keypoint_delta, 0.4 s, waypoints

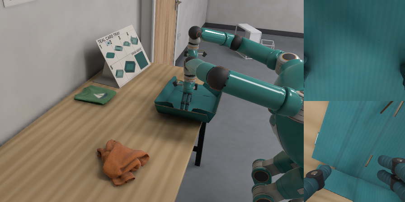R 235 642 1502, -4 100 1, 14 2 -99, 65, tips 0 -42 146, 12 41 146, -12 40 146. L 205 731 1278, 0 100 0, 32 0 95, 126, tips 0 75 146, 12 -74 146, -12 -74 147. Base. Camera 1548, 2 48 87, 100 -3 0

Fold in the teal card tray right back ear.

R456515511471496503509502504t500500500i500500500m500501500 L500505500497499490503499508t500497500i500503501m500503501 B500500500
